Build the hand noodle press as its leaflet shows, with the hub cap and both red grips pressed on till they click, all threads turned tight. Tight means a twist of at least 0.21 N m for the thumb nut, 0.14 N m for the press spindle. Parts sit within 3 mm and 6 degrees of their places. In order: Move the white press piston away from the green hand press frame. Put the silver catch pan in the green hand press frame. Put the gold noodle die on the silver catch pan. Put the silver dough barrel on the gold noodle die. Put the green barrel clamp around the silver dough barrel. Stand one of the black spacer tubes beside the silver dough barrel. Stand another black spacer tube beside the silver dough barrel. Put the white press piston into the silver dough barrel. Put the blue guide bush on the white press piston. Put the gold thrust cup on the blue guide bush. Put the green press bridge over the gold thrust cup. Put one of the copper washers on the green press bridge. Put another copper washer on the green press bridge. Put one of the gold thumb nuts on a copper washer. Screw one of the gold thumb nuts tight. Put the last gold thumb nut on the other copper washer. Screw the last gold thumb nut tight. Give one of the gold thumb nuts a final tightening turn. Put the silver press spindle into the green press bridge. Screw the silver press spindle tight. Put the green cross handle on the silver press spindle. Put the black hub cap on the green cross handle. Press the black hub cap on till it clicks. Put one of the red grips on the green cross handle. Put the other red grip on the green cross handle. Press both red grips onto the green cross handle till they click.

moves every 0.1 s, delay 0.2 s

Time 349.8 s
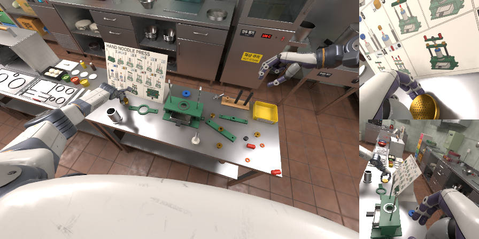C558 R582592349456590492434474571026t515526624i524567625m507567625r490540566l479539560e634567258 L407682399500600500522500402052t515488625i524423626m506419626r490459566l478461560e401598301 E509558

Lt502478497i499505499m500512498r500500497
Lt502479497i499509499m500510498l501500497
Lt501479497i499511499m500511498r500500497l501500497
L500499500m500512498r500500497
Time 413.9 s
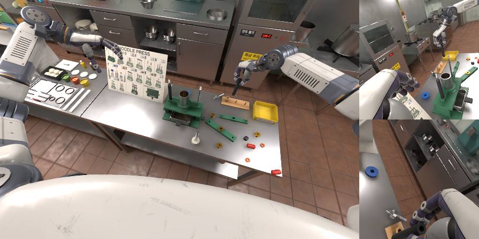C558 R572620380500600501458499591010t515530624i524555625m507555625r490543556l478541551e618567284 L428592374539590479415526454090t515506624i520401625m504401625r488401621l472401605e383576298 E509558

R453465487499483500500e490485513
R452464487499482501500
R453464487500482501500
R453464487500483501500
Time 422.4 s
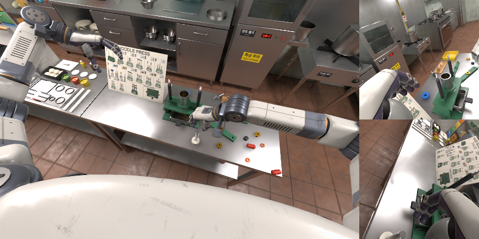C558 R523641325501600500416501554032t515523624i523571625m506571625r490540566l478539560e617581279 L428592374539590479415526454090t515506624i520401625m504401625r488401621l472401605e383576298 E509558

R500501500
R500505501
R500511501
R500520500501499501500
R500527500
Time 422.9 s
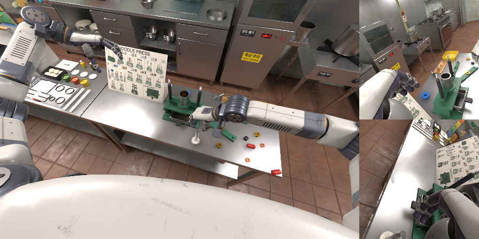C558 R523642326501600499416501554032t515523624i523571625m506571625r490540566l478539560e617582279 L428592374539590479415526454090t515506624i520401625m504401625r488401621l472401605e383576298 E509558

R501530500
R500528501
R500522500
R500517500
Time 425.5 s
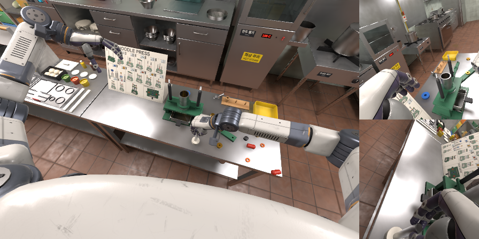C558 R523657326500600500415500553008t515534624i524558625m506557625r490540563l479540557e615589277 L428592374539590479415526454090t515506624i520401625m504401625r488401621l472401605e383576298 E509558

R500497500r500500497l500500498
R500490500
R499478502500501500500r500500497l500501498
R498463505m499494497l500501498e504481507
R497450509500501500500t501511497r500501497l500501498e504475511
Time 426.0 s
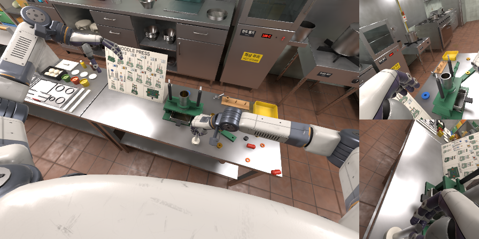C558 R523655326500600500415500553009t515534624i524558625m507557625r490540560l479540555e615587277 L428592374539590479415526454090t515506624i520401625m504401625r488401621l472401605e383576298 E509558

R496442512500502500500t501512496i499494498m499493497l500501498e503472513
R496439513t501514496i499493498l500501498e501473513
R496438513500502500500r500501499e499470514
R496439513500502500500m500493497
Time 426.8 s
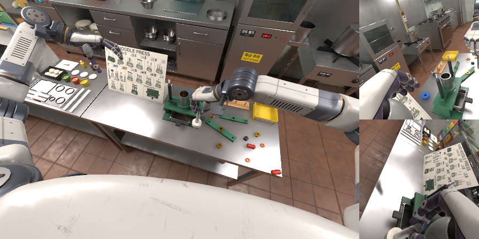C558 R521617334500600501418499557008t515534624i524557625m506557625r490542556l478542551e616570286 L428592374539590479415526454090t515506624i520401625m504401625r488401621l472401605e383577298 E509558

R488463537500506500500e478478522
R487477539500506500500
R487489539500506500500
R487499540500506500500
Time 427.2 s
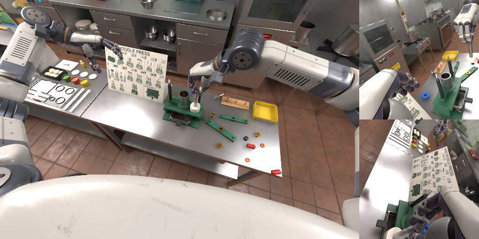C558 R516597346500600500422500563008t515534624i524557625m506557625r490542556l478542551e608559295 L428592374539590479415526454090t515506624i520401625m504401625r488401621l472401605e383577298 E509558

R485507547500508500500
R484514550500508500500
R484522547501508500500
R488524535501506500500
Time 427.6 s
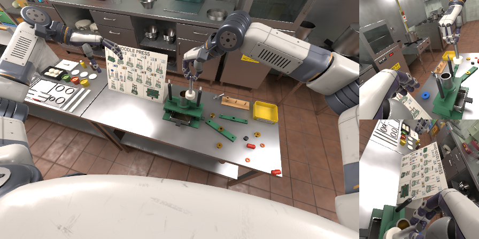C558 R511597362499600499428500569008t515534624i524557625m506557625r490542556l478542551e596560303 L428592374539590479415526454090t515506624i520401625m504401625r488401621l472401605e382576298 E509558

R493522520
R498515507e494504502
R500508501
hold
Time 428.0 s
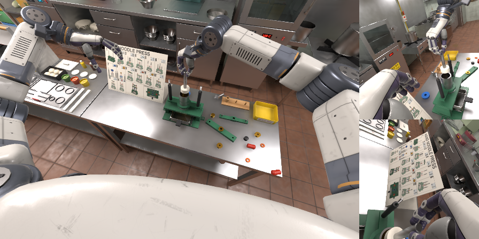C558 R507605374500600499432500574008t515534624i524557625m506557625r490542556l478542551e589563305 L428592374539590479415526454090t515506624i520401625m504401625r488401621l472401605e383576297 E509558

hold
hold
hold
R500501499
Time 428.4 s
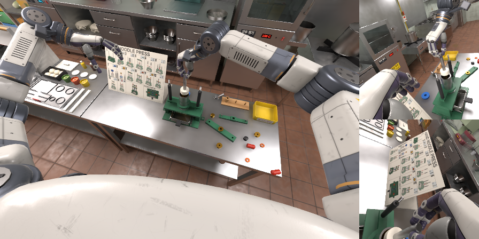C558 R507607374499600500433500574008t515534624i524557625m506557625r490542556l478542551e588563305 L428593374539590479415526454090t515506624i520401625m504401625r488401621l472401605e383577298 E509558

R500504499
R500506499501500501500
R500506500
R500506500501500501500
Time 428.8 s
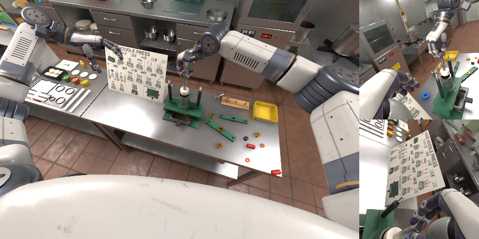C558 R507608374499600500433500574008t515534624i524557625m506557625r490542556l478542551e588564305 L428593374539590479415526454090t515506624i520401625m504401625r488401621l472401605e383577298 E509558

R500506500
R500506500
R500506500
R500506500
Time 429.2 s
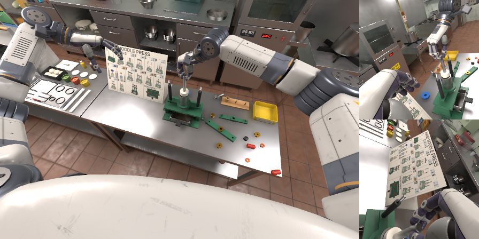C558 R507611374498600501433498574008t515534624i524557625m506557625r490542556l478542551e589566305 L428593374539590479415526454090t515506624i520401625m504401625r488401621l472401605e383577298 E509558

R500506500
R500505500
R500505499
R500504499
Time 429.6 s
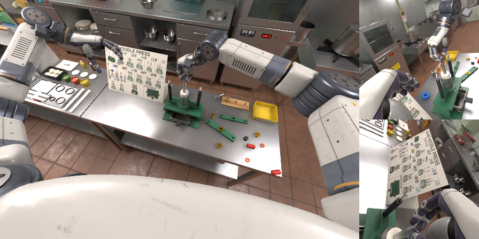C558 R507613374498600501433498574008t515534624i524557625m506557625r490542556l478542551e589567305 L428593374539590479415526454090t515506624i520401625m504401625r488401621l472401605e383577298 E509558

hold
hold
hold
R500504500t501515495i498492497m500491496r500501500
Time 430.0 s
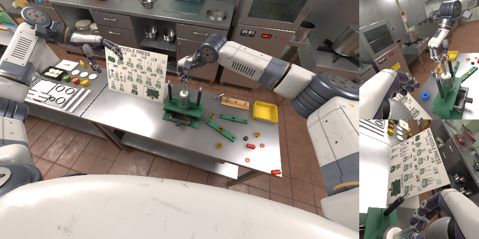C558 R507615374498600501433498574008t515534624i524557625m506557625r490542556l478542551e589568304 L428593374539590479415526454090t515506624i520401625m504401625r488401621l472401605e383577298 E509558

R500509500t501518494i498490496m500490495
R500518500t501518493
R500524500m499490495
R500529499
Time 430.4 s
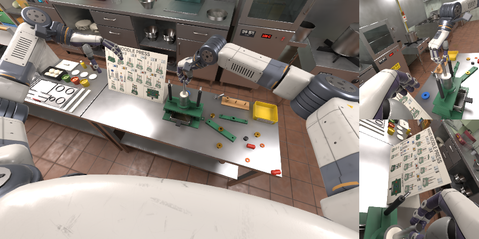C558 R507618374498600501433498574007t515534624i524557625m507557625r490543556l478542551e589569304 L428593374539590479415526454090t515506624i520401625m504401625r488401621l472401605e383577298 E509558

R500528500
R500524500
R499519500e498507499
R500514499
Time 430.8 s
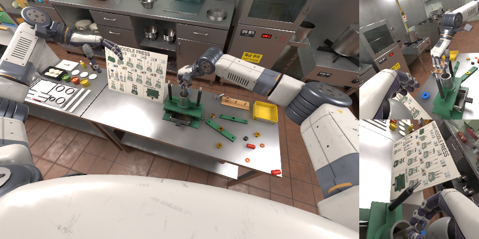C558 R507628374498600501433498574007t515535624i524557625m507557625r490543556l478542551e587575303 L428593374539590479415526454090t515506624i520401625m504401625r488401621l472401605e383577298 E509558

R500508499
R500503500
hold
hold
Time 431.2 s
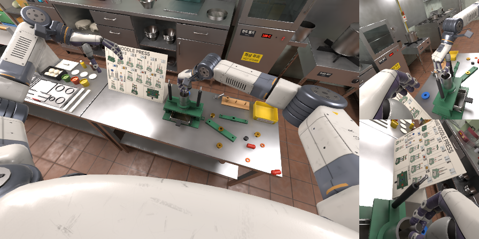C558 R507632374498600501433498574007t515535624i524557625m507557625r490543556l478542551e587576303 L428592374539590479415526454090t515506624i520401625m504401625r488401621l472401605e383576298 E509558

hold
Rt501514495i498493497m499492496
Rt500505499i499498499m500497499
Rt500499500i500501500m500501500
Rt500497500i500503500m500504500
Rt500496500i500505500m500505500
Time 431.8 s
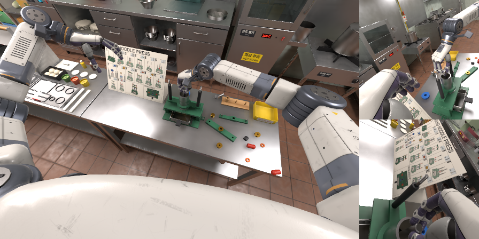C558 R507632374498600501433498574008t515533624i524557625m506557625r490543556l478542551e587576303 L428592374539590479415526454090t515506624i520401625m504401625r488401621l472401605e383576298 E509558

R500501500t500492500i500510500m500511500r500499502l501498502
Rt500494500i500508500m500508500r500498506l500499503
Rt500497500i500504500r500499504l501498506
R500499500l500499504
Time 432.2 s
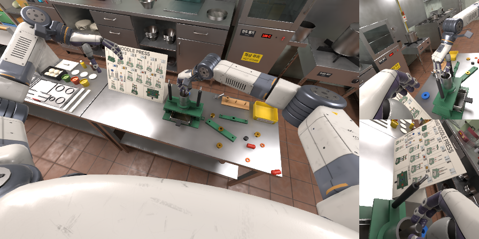C558 R507632374498600501433498574019t515529624i524563625m506563625r490542557l478541551e587576303 L428592374539590479415526454090t515506624i520401625m504401625r488401621l472401605e383576298 E509558

R500494500t500501500r500500502
R500486500i500501500l500500502
R501472501r500500502
R501463502500499500500t500497500i500503500m500503500r500500502
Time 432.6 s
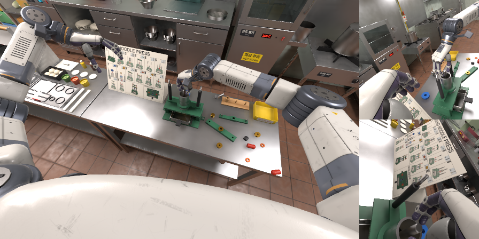C558 R507631374498600501433498574026t515526624i524567625m506568625r490541562l478539557e587575303 L428592374539590479415526454090t515506624i520401625m504401625r488401621l472401605e383576298 E509558

R503464504500497500500r500500502l501500501
R504472506499496500500t500495500i500505500m500505500r500500502l501500501
R506482509499495500500
R505487510500495500500t500495500i500505500m500505500r500499501l500500501
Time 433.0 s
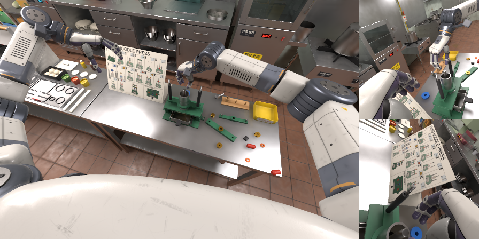C558 R508619375498600501431498572031t515524624i524570625m506570625r490541564l479539559e588570304 L428592374539590479415526454090t515506624i520401625m504401625r488401621l472401605e383576298 E509558

R506491509500494500500m500503500r500499501
R506492509500495500500t500494500i500505500m500505500
R506493509500495500500t500496500e496493503
R506493509500495499500t500495500i500505500m500505500
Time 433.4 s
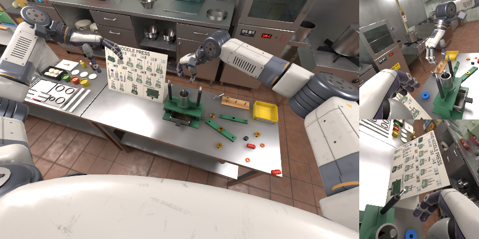C558 R510614378498600501426498567042t515519624i524575625m506576625r490540566l479539560e587568305 L428592374539590479415526454090t515506624i520401625m504401625r488401621l472401605e383576298 E509558

R506492509500494499500
R506493508500494500500t500495500i500505500m500505500
R506493509500495500500m500503500
R506494509500495499500t500495500i500504500m500504500
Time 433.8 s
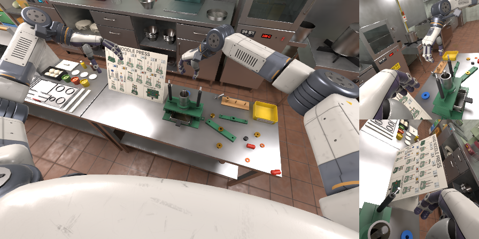C558 R512611382499600500421499562052t515513624i524581625m506581625r490540566l478539560e585566306 L428593374539590479415526454090t515506624i520401625m504401625r488401621l472401605e383577298 E509558

R506493509499495499500t500496500i500503500m500503500
R506493509500495500500t500495500i499504500m500505500
R506493509500495500500i499504500
R505493509500495500500t500495500i500505500m500505500
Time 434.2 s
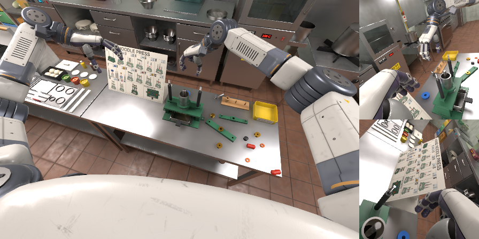C558 R514609385500600500418500557061t515509624i524585625m506585625r490540566l478539560e583565307 L428593374539590479415526454090t515506624i520401625m504401625r488401621l472401605e383577298 E509558

R505493509500495499500m500503500
R504494507500496500500
R503496504500497500500
hold
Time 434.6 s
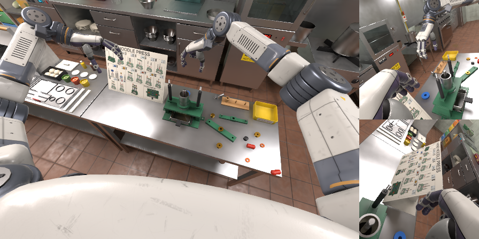C558 R516606388500600500414500551072t515503624i524591625m506591625r490540566l478539560e579564309 L428593374539590479415526454090t515506624i520401625m504401625r488401621l472401605e383577298 E509558

hold
hold
R501501500
B500500501
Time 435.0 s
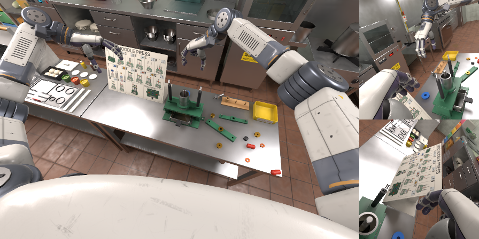C558 R517605389500600500413500549073t515503624i524591625m506591625r490540566l478539560e579563309 L428593374539590479415526454090t515506624i520401625m504401625r488401621l472401605e383577298 E509558

R503500500500501500500 B500500502
R504500499 B500500503
R506500499 B500500504
R507500499500501500500 B500500506
R508500499 B500500507
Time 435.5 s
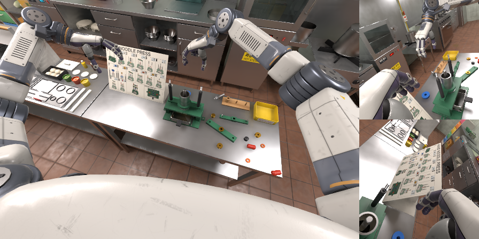C558 R519605389500600500413500550073t515503624i524591625m506591625r490540566l478539560e580564308 L428593374539590479415526454090t515506624i520401625m504401625r488401621l472401605e383577298 E509558

R510500499500502500500 B500500508
R511500498500502500500 B500500509
R513500498500503500500 B500500510
R514500498 B500500511
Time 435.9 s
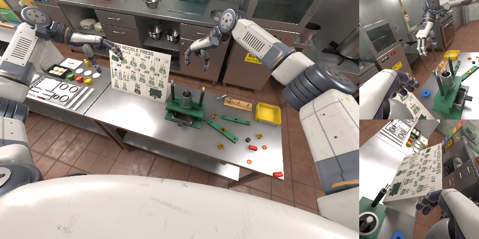C558 R522605388500600500414500552073t515503624i524591625m506591625r490540566l478539560e583564307 L428593374539590479415526454090t515506624i520401625m504401625r488401621l472401605e383577298 E509558

R516500498500503500500 B500500512
R517500498500503500500 B500500513
R518500497500503500500 B500500514
R519500496500503500500e516497495 B500500515
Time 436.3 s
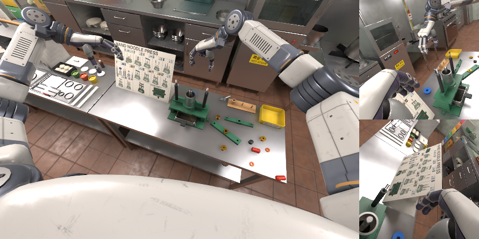C558 R528605388500600500416500555073t515503624i524591625m506591625r490540566l478539560e588565305 L428593374539590479415526454090t515506624i520401625m504401625r488401621l472401605e383577298 E509558

R520500496500503500500 B500500516
R521500496500504500500 B500500516
R523500495499504500500 B500500517
R523500494499504500500 B500500518
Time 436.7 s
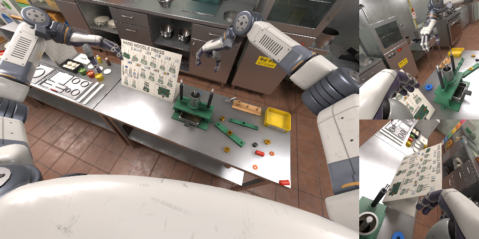C558 R535605386500600500419500558073t515503624i524591625m506591625r490540566l478539560e595564303 L428592374539590479415526454090t515506624i520401625m504401625r488401621l472401605e383577298 E509558

R524500494500504500500 B500500520
R525500493500504500500 B500500520
R526500492500505500500 B500500521
R527500492500505500500 B500500521
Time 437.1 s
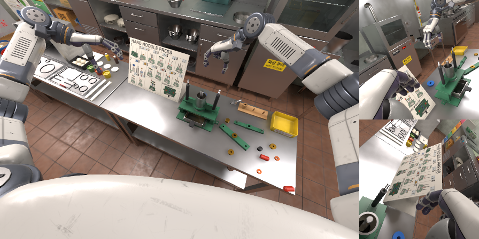C558 R544605384499600500422500563073t515503624i524591625m506591625r490540566l478539560e601565298 L428592374539590479415526454090t515506624i520401625m504401625r488401621l472401605e383577298 E509558

R528500491500505500500 B500500522
R528500491500505500500 B500500523
R529500490500505500500e520497485 B500500523
R529500490500505500500e521496482 B500500524
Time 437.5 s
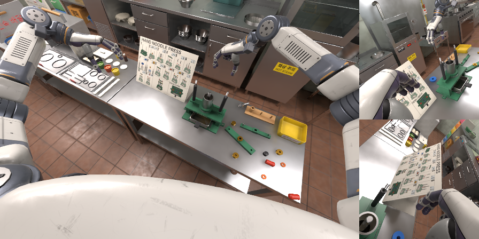C558 R555605380500600500426500568073t515503624i524591625m506591625r490540566l478539560e609565293 L428592374539590479415526454090t515506624i520401625m504401625r488401621l472401605e383577298 E509558

R530499489500505500500 B500500524
R529500487500505500500 B500500525
R530500487499506500500 B500500525
R530500486499506500500 B500500526
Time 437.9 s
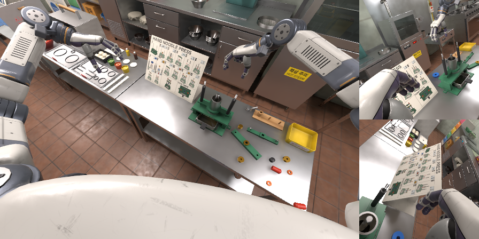C558 R564605377500600500430500572073t515503624i524591625m506591625r490540566l478539560e616564287 L428592374539590479415526454090t515506624i520401625m504401625r488401621l472401605e383577299 E509558

R531500486500506500500 B500500526
R531500484500505500500 B500500526
R531500484500505500500 B500500526
R530500483500506500500 B500500527
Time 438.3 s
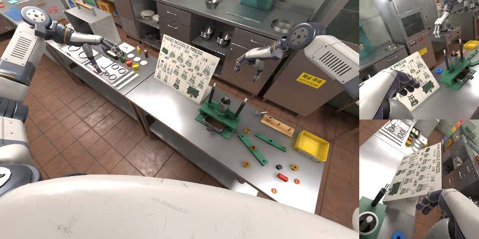C558 R577605371500600500437500578073t515503624i524591625m506591625r490540566l478539560e624564278 L428592374539590479415526454090t515506624i520401625m504401625r488401621l472401605e383577298 E509558

R530500483500506500500 B500500527
R530500482500506500500e516496474 B500500527
R530500482500506500500e515494474 B500500527
R529501481500506500500 B500500527
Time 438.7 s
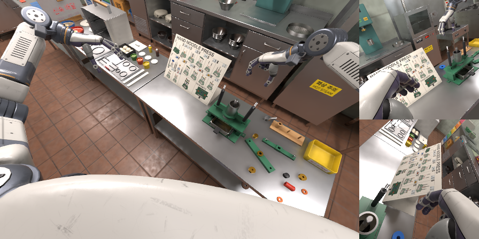C558 R589605364499600500443500582073t515503624i524591625m506591625r490540566l478539560e630564268 L428592374539590479415526454090t515506624i520401625m504401625r488401621l472401605e383577298 E509558

R528501480499506500500 B500500527
R528500480499505500500 B500500526
R528499480500505500500 B500500526
R527500479500506500500 B500500526
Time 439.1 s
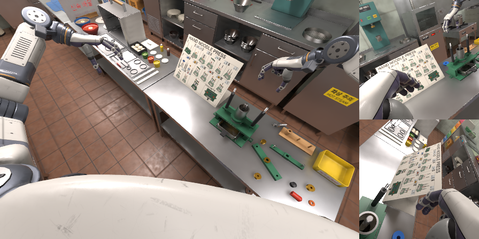C558 R599605357499600500449500586073t515503624i524591625m506591625r490540566l478539560e635562259 L428593374539590479415526454090t515506624i520401625m504401625r488401621l472401605e383577298 E509558

R526500479500506500500 B500500526
R526500479500506500500 B500500526
R525500479500505500500 B500500525
R524500478500505500500 B500500524
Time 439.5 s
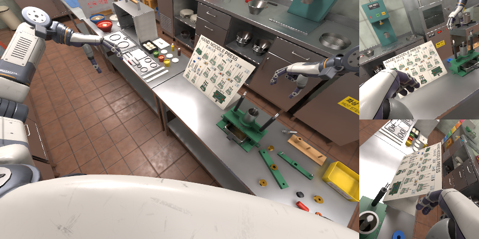C558 R610605349500600500456500590073t515503624i524591625m506591625r490540566l478539560e638561248 L428593374539590479415526454090t515506624i520401625m504401625r488401621l472401605e383577298 E509558

R523500478500505500500 B500500524
R523500478500505500500 B500500524
R521500479500505500500 B500500524
R520500479499505500500 B500500523
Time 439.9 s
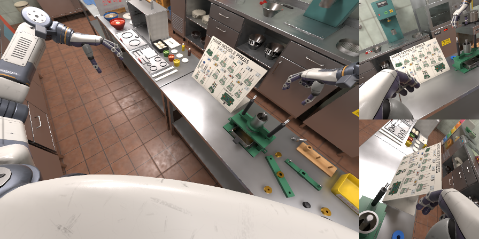C558 R618605340500600500462500593073t515503624i524591625m506591625r490540566l478539560e640559238 L428593374539590479415526454090t515506624i520401625m504401625r488401621l472401605e383577298 E509558

R520500479499505500500 B500500523
R519500480500505500500 B500500521
R519500480500505500500 B500500521
R517500480500504500500 B500500520
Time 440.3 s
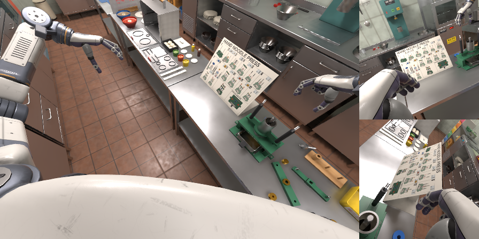C558 R626605332500600500468500595073t515503624i524591625m506591625r490540566l478539560e641556229 L428593374539590479415526454090t515506624i520401625m504401625r488401621l472401605e383577298 E509558

R516500480500504500500 B500500519
R515500481500504500500 B500500518
R514500482500504500500 B500500518
R513500483500504500500 B500500517
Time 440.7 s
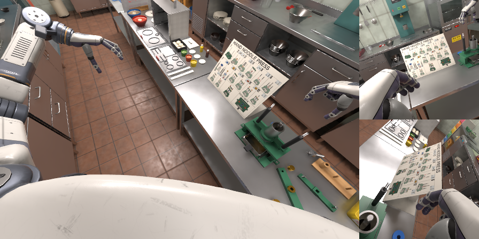C558 R632605325500600500474500597073t515503624i524591625m506591625r490540566l478539560e641553221 L428593374539590479415526454090t515506624i520401625m504401625r488401621l472401605e383577298 E509558

R513500484500503500500 B500500516
R512500485500503500500 B500500515
R511500485500503500500 B500500514
R510500486500503500500 B500500513
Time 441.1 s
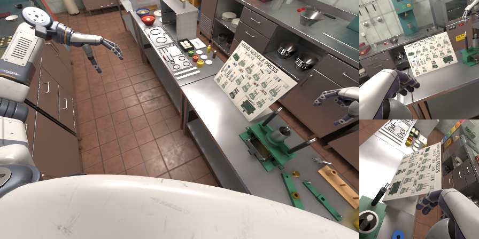C558 R637605319500600500478500598073t515503624i524591625m506591625r490540566l478539560e640551215 L428593374539590479415526454090t515506624i520401625m504401625r488401621l472401605e383577298 E509558

R509500487500503500500 B500500512
R508500488 B500500511
R507501489499502500500 B500500510
R506501491499502500500 B500500509
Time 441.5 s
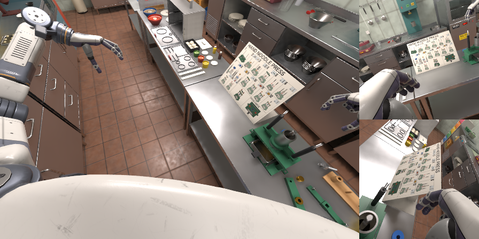C558 R640605314500600500482500598073t515503624i524591625m506591625r490540566l478539560e640549210 L428593374539590479415526454090t515506624i520401625m504401625r488401621l472401605e383577298 E509558

R505500492500502500500e499502492 B500500507
R505500493e498501492 B500500506
R504499494500501500500 B500500505
R503500495 B500500505
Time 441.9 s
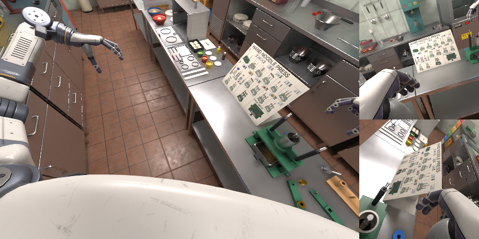C558 R643605310500600500484500599073t515503624i524591625m506591625r490540566l478539560e639548206 L428593374539590479415526454090t515506624i520401625m504401625r488401621l472401605e383577298 E509558

R502500496500501500500 B500500504
hold
R501500499
R501500499
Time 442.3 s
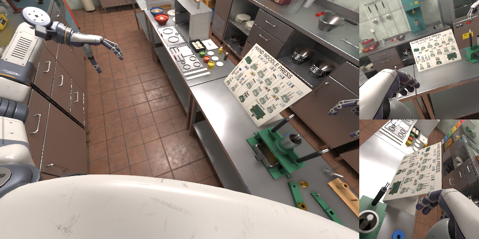C558 R643605309500600500485500599073t515503624i524591625m506591625r490540566l478539560e638547205 L428593374539590479415526454090t515506624i520401625m504401625r488401621l472401605e383577298 E509558

hold
hold
hold
R501505502
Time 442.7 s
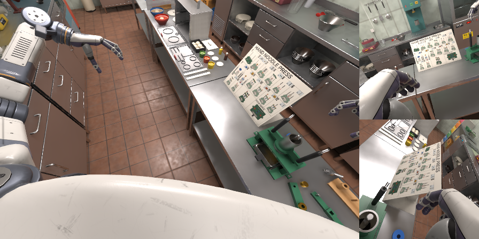C558 R644605309500600500485500599073t515503624i524591625m506591625r490540566l478539560e638547205 L428593374539590479415526454090t515506624i520401625m504401625r488401621l472401605e383577298 E509558

R503511504
R507523509500499500500
R510534513500498500500
R513544516500497500500
R514549518
